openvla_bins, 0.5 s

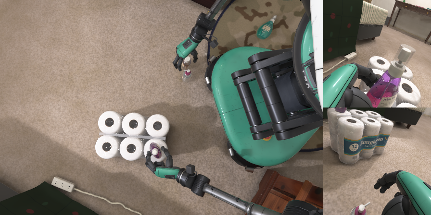R 123 -211 1058, 15 44 89, -90 44 -7, 68, tips 15 5 124, 24 88 126, 6 88 125, -10 40 66, -21 39 59. L -23 186 908, -34 -66 67, 92 -37 11, 43, tips 16 -16 124, 24 -74 126, 6 -74 125, -10 -43 56, -22 -41 51. Camera 1191, 0 -15 -99

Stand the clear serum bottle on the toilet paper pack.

132 135 147 128 128 128 183 128 128 128 128 128 128 128 128 128 128 128 128 128 128 128 127 171 91 113 146 148 224 128 143 128 128 110 128 128 111 128 128 130 136 128 129 134
